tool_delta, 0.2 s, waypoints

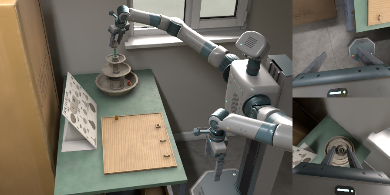R -201 980 1977, -27 92 30, 75 0 66, 48. L 289 1087 1018, 0 100 0, -12 0 99, 128. Base. Camera 1321, 0 58 82, 100 0 0

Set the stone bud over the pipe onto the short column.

R497500506500500500490 L500500500500500500500 B500500500
